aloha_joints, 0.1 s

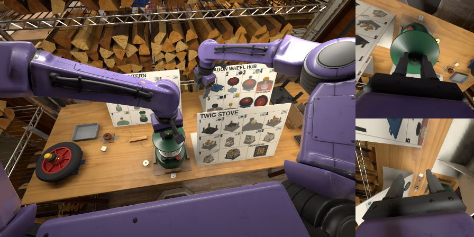R joints 119 29 46 81 -35 -82 -54, 583 -199 222, 0 0 -100, -92 -40 0, 58. L joints 135 12 60 116 -33 -70 108, 352 -9 254, 0 0 -100, -12 99 0, 34. Torso joints 831. Base. Camera 120 -10 713, 54 -8 -84, -15 -99 0
[2.355, 0.202, 1.040, 2.025, -0.584, -1.215, 1.877, 0.36, 2.077, 0.499, 0.811, 1.408, -0.610, -1.423, -0.947, 0.62, 0.831, 0.000, 0.000, 0.000]

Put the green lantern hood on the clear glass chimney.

[2.348, 0.198, 1.032, 2.028, -0.600, -1.200, 1.878, 0.00, 2.078, 0.500, 0.811, 1.409, -0.611, -1.422, -0.947, 0.62, 0.831, 0.000, 0.000, 0.000]
